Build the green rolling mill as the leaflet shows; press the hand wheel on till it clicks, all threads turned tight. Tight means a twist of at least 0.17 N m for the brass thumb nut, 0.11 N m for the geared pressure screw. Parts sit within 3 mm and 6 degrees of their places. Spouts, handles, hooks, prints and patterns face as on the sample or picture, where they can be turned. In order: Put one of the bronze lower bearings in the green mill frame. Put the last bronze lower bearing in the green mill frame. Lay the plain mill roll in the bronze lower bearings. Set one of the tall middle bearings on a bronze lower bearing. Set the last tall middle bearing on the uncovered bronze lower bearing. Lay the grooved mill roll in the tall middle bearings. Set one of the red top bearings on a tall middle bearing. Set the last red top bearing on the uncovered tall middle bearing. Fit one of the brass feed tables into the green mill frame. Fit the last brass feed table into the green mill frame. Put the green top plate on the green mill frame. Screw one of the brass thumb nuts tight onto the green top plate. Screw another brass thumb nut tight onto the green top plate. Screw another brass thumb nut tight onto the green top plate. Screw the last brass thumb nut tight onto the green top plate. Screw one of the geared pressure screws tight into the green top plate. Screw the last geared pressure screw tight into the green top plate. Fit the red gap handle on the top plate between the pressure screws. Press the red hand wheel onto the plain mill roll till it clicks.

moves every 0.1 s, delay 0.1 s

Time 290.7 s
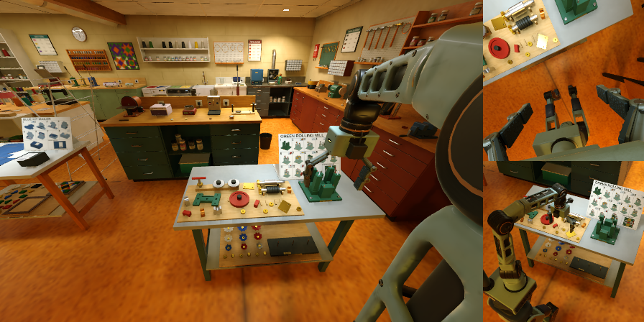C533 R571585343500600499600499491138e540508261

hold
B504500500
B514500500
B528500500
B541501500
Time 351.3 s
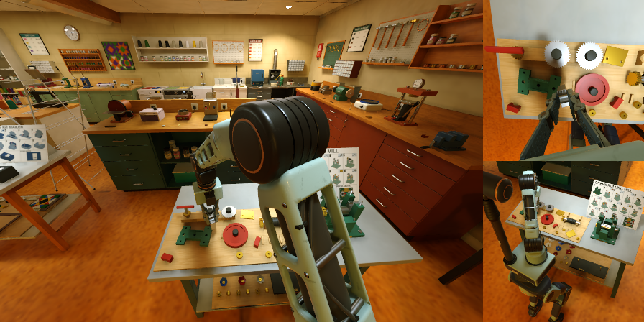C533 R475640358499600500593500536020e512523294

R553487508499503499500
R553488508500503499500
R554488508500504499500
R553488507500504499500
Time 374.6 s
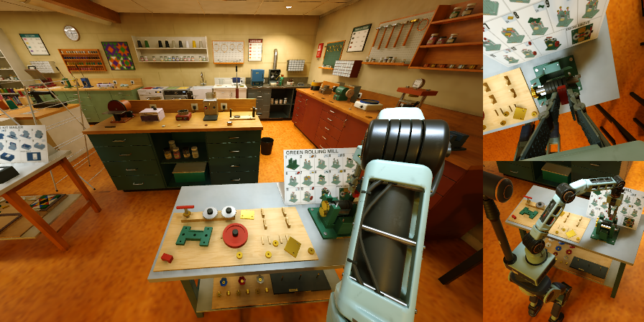C533 R623615375500600499600500504020e567534308

R508517503500499500500
R503513501
R500507500
hold
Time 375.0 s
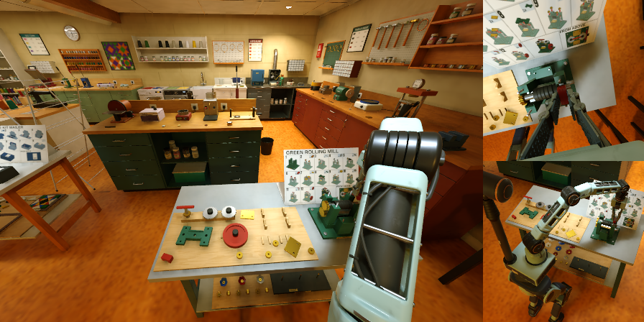C533 R629622376500600499600500506020e571539311

hold
R500500500
hold
R500503500
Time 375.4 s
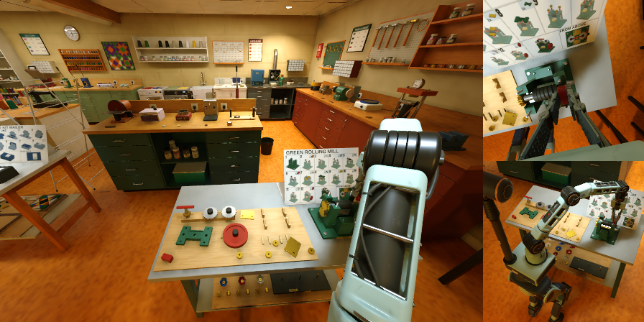C533 R629622376500600499600500506020e571539311

R500506500501500499500
R500507500
R499505499
R500506499
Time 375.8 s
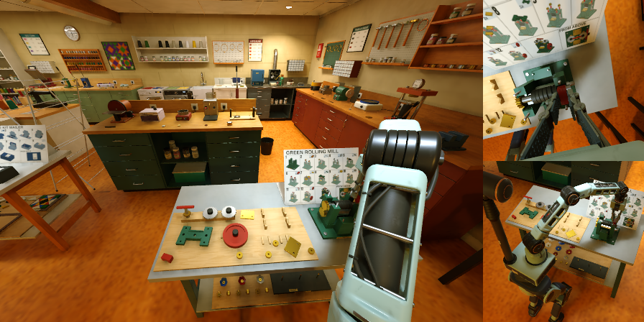C533 R629625376501600500600499506020e571539311

R500506500
R500509500
R500512500
R500510500
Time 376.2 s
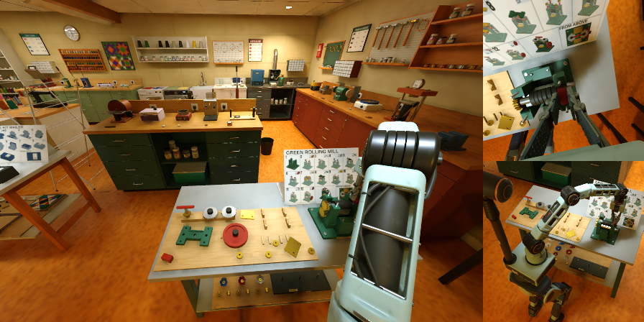C533 R628629376501600500600499506020e571539312

R500507500
hold
hold
hold
R500500500500500500510
